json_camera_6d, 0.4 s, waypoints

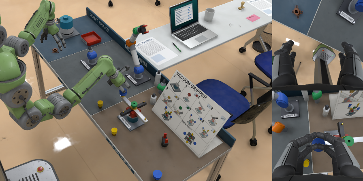R -62 -17 1787, 37 45 81, 53 62 -58, 0, tips 18 -7 143, 18 3 141, -18 5 141, -18 -5 141. L -517 -294 1995, -5 71 71, 88 37 -31, 126, tips 18 74 147, 18 -74 147, -18 -74 147, -18 74 147. Base. Camera 1400, 7 -72 -70
{"right": {"position": [-0.062, -0.017, 1.787], "rotation": [0.765, -0.644, 0.008, 0.527, 0.620, -0.581], "gripper": 0.000, "thumb": [0.018, -0.007, 0.143], "index": [0.018, 0.003, 0.141], "middle": [-0.018, 0.005, 0.141], "ring": [-0.018, -0.005, 0.141]}, "left": {"position": [-0.517, -0.294, 1.995], "rotation": [0.476, -0.605, 0.638, 0.878, 0.368, -0.306], "gripper": 0.126, "thumb": [0.018, 0.074, 0.147], "index": [0.018, -0.074, 0.147], "middle": [-0.018, -0.074, 0.147], "ring": [-0.018, 0.074, 0.147]}, "base": [0.000, 0.000, 0.000]}

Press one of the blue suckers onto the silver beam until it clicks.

{"right": {"position": [-0.062, -0.011, 1.790], "rotation": [0.771, -0.637, 0.015, 0.526, 0.622, -0.580], "gripper": 0.007, "thumb": [0.018, -0.013, 0.146], "index": [0.018, 0.012, 0.146], "middle": [-0.018, 0.011, 0.145], "ring": [-0.018, -0.011, 0.145]}, "left": {"position": [-0.515, -0.294, 1.995], "rotation": [0.476, -0.604, 0.639, 0.878, 0.369, -0.305], "gripper": 0.126, "thumb": [0.018, 0.074, 0.147], "index": [0.018, -0.074, 0.147], "middle": [-0.018, -0.074, 0.147], "ring": [-0.018, 0.074, 0.147]}, "base": [0.000, 0.000, 0.000]}
